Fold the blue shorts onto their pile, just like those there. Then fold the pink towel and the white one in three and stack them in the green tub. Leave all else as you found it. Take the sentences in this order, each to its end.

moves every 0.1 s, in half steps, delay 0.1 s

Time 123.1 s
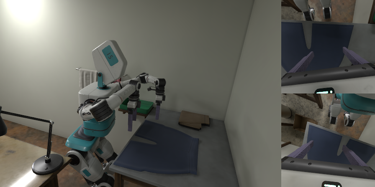C519 R494642490500600500517500599128e459587425 L543651551500600500517500599128e515594620

hold
Le494486502
Le485462499
Le479448494
Le476446491
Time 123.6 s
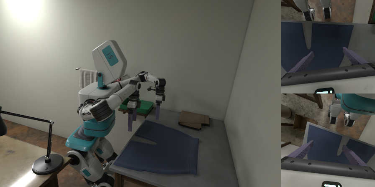C519 R494642490500600500517500599128e459587425 L543651551500600500517500599128e514590620

Le473446490
Le472448486
Le471448483
Le469452479
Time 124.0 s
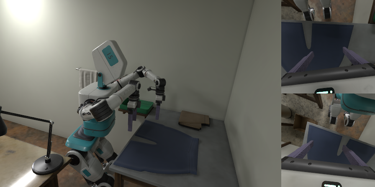C519 R494642490500600500517500599128e459587425 L543651551500600500517500599128e508579618

Le470454474
Le476466479
hold
hold
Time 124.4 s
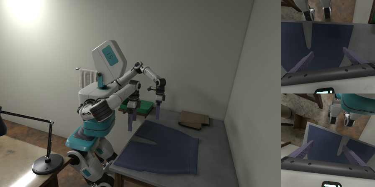C519 R494642490500600500517500599128e459587425 L543651551500600500517500599128e502569613

hold
L469496502
L438490504
L426486506e468470524
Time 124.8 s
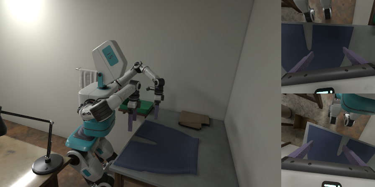C519 R494642490500600500517500599128e459587425 L538650551500600500517500599128e501568614

L426488506e467470520
L428490506e469476519
L432490506e472480518
L459492504
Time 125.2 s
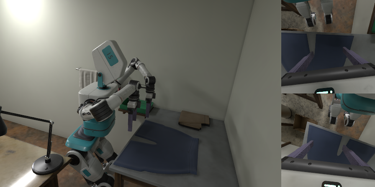C519 R494642490500600500517500599128e459587425 L522648552501600500517500599128e494562618

hold
hold
L500502500
hold
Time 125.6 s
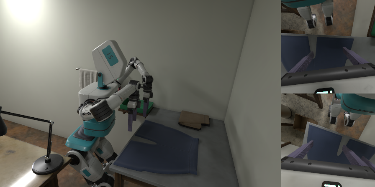C519 R494642490500600500517500599128e459587425 L519647552500600500517500599128e492560620

L500500500 B500500504
B500500511
B501500519
B501500527
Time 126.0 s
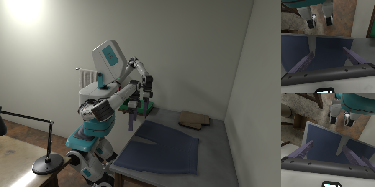C519 R496642492500600500515500599128e460587426 L519647554500600500514500599128e491561621

L501500502 B502500535
R501500502 B502500542
B502500548
B502500554
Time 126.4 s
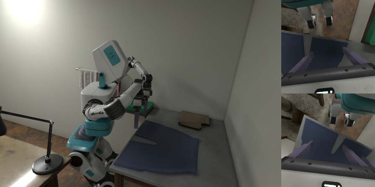C519 R502642501500600500503500600128e473587430 L518647566500600500503500600128e484561628

B502500560
B502500566
B503500570
B503500574
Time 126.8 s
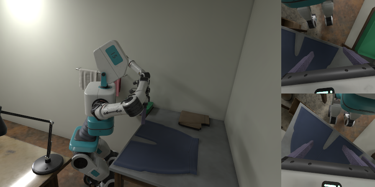C519 R511642517500600500484500599128e495587442 L514647583500600500484500599128e469561638

B503501577
R501500502 L498500501 B503501580
B504500581
B504500582
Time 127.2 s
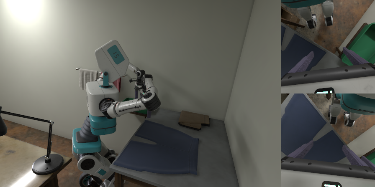C519 R517642539500600500461500592128e519587462 L504647604500600500461500592128e448561646

L500500500 B503500582
B503500582
B503500581
B503500579
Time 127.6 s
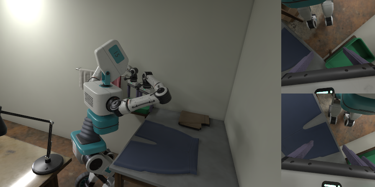C519 R518642563500600500440500580128e539587489 L489647623500600500440500580128e424561650

B503501575
B503501572
B503500568
B502500563
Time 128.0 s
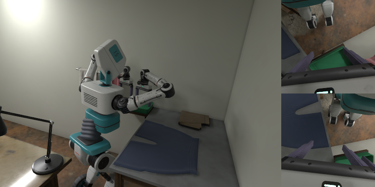C519 R513642585500600500423500564128e550587518 L471647637500600500423500564128e402561648

R501500497 L502500499 B502500557
B502500551
B502500545
B502500538
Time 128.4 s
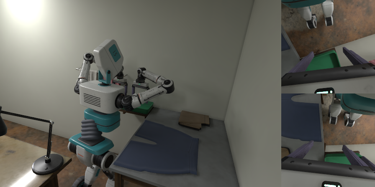C519 R507642599500600500413500550128e555587541 L457647644500600500413500550128e385561643

B501500530
L502500499 B501500523
B501500515
R501500497 L502500499 B500500507
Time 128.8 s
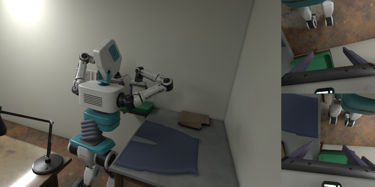C519 R502642606500600500409500542128e555587554 L449647646500600500409500542128e377561639

B502500497
B507500485
R501500502 B513500471
B520499459
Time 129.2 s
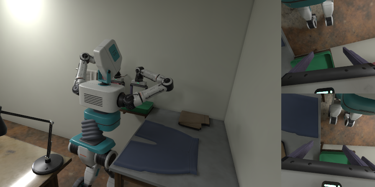C519 R504641606500600500410500545128e556587554 L452647647500600500410500545128e378561640

R502500499 L502500499 B525499448
B529498439
B532498432
L502500499 B534498428
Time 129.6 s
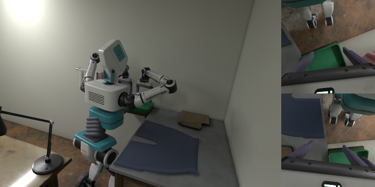C519 R518641602500600500419500559128e560587543 L473647652500600500419500559128e398561656

B535498426
B535497426
B533497429
B530498436
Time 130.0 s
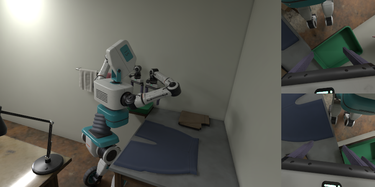C519 R535641594500600500434500575128e563587527 L503647652500600500434500575128e430561673

B526499444
B522499454
B516499465
L498500501 B510500478
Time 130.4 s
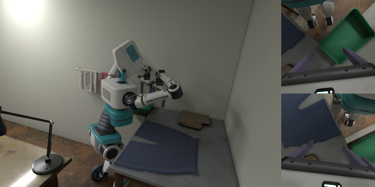C519 R546642585500600500447500585128e563587514 L524647648500600500447500585128e457561680

R498500501 B504500491
B500500495
B499500490
R500500500 L500500500 B500500481
